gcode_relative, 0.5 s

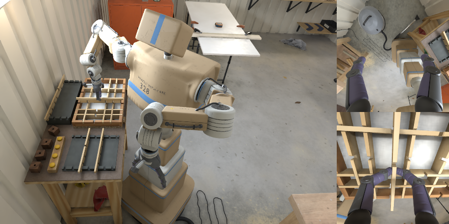R 55 -489 100, -4 -4 -100, -77 -64 6, 2, tips 0 -7 145, 0 11 146. L 403 211 336, 0 0 -100, 0 -100 0, 126, tips 0 75 146, 0 -74 147. Base. Camera 779 495 1137, -62 -37 -69, -58 81 8

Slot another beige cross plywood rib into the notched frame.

T1 G91 G1 X1.4 Y1.8 Z-16.0 A-0.3 B-0.3 C0.0 S0.0
T1 M100 (thumb) 0.0 -0.6 1.1
